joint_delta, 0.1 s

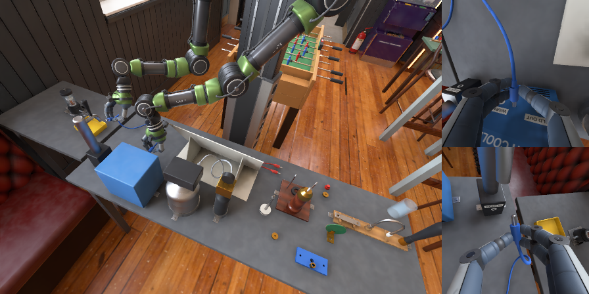R joints 34 -2 100 33 -90 41, 506 -423 181, 54 -28 -79, 1 -94 34, 7, tips 0 -11 143, 12 14 146, -12 12 146. L joints -46 33 46 -18 -94 -36, 501 -186 123, 12 -29 -95, -6 95 -30, 8, tips 0 12 144, 12 -13 146, -12 -14 146. Torso joints 828. Base. Camera 859 347 862, -58 -29 -76, -55 83 10

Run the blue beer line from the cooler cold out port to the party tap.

R476502432485568477493t500522488i500479490m500480490 L529485494532517473492t500481490i500515493m500515494 B500500500
